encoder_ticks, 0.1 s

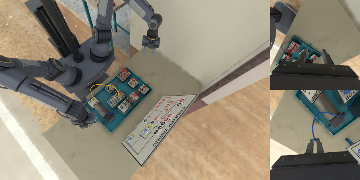R joints 13 19 17 105 -37 58 -117, 450 -264 141, 10 -9 -99, 65 76 0, 10. L joints -19 4 -37 105 -6 62 -71, 390 330 197, 12 -17 -98, 81 58 0, 50. Torso joints 470. Base. Camera 689 -186 946, -22 31 -93, 73 68 5
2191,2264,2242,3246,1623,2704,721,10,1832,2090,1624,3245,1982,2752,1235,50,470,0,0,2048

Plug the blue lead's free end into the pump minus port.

2207,2263,2257,3232,1719,2765,704,0,1832,2090,1624,3245,1982,2752,1235,50,470,0,0,2048
